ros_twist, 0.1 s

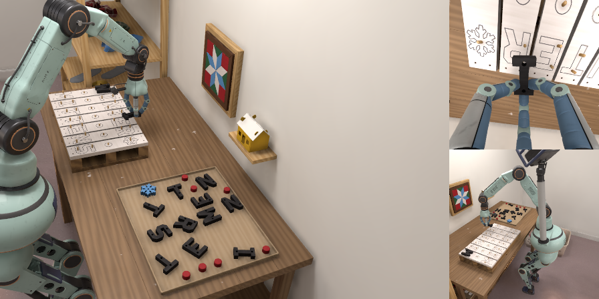R 423 219 139, 0 0 -100, 35 94 0, 15, tips 0 -15 146, 13 7 146, -15 8 147. Base. Camera -41 -1250 1077, 42 70 -58, 88 -46 9

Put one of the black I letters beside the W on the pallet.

twist: {linear: {x: -0.032, y: 0.272, z: -0.002}, angular: {x: 0.01, y: 0.02, z: -0.22}}
gripper: {position: 0.001}
thumb: {thumb_x: 0.000, thumb_y: 0.000, thumb_z: 0.000}
index: {index_x: 0.008, index_y: -0.001, index_z: 0.010}
middle: {middle_x: 0.000, middle_y: 0.000, middle_z: 0.000}
cmd_vel: {linear: {x: 0.000, y: 0.000}, angular: {z: 0.00}}
